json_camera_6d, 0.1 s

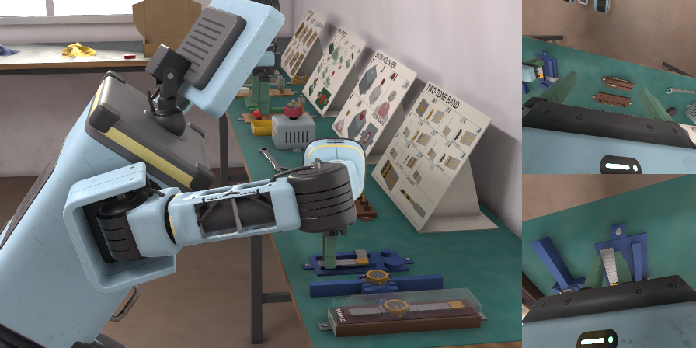R 137 173 1598, 0 95 31, -13 -31 94, 21. L -1 -162 1786, 0 95 31, -13 -31 94, 110. Base. Camera 693, 0 -95 -31
{"right": {"position": [0.137, 0.173, 1.598], "rotation": [-0.992, 0.039, -0.123, -0.129, -0.311, 0.941], "gripper": 0.021}, "left": {"position": [-0.001, -0.162, 1.786], "rotation": [-0.991, 0.044, -0.124, -0.131, -0.310, 0.942], "gripper": 0.110}, "base": [0.000, 0.000, 0.000]}

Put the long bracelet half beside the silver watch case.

{"right": {"position": [0.139, 0.162, 1.595], "rotation": [-0.992, 0.039, -0.123, -0.129, -0.312, 0.941], "gripper": 0.000}, "left": {"position": [-0.001, -0.162, 1.786], "rotation": [-0.991, 0.044, -0.124, -0.131, -0.310, 0.942], "gripper": 0.110}, "base": [0.000, 0.000, 0.000]}
